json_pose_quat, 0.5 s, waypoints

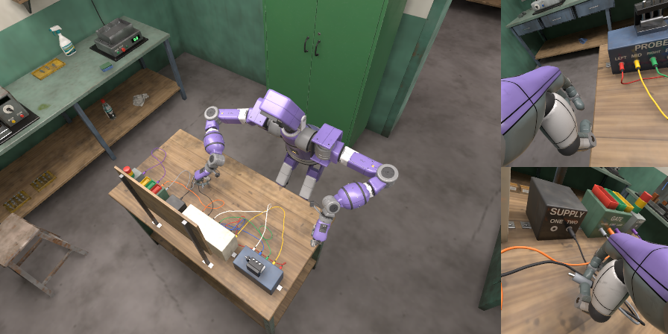R 482 -356 889, 12 2 -99, 67 -73 7, 0, tips 18 36 105, 19 56 107, 7 46 63, -10 43 56. L 423 350 943, 10 -22 -97, -91 -42 0, 9, tips 17 -30 107, 18 -64 108, 6 -44 74, -10 -41 66. Base. Camera 1024 564 2427, -43 -40 -81, -60 80 -8
{"right": {"position": [0.482, -0.356, 0.889], "rotation": [0.014, 0.929, 0.364, 0.060], "gripper": 0.000, "thumb": [0.018, 0.036, 0.105], "index": [0.019, 0.056, 0.107], "middle": [0.007, 0.046, 0.063], "ring": [-0.010, 0.043, 0.056]}, "left": {"position": [0.423, 0.350, 0.943], "rotation": [0.065, 0.836, -0.534, 0.104], "gripper": 0.009, "thumb": [0.017, -0.030, 0.107], "index": [0.018, -0.064, 0.108], "middle": [0.006, -0.044, 0.074], "ring": [-0.010, -0.041, 0.066]}, "base": [0.000, 0.000, 0.000]}

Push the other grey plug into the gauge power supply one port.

{"right": {"position": [0.508, -0.372, 0.890], "rotation": [0.063, 0.994, 0.082, 0.045], "thumb": [0.021, 0.054, 0.095], "index": [0.023, 0.038, 0.095]}, "left": {"thumb": [0.017, -0.030, 0.106], "index": [0.017, -0.064, 0.108]}}
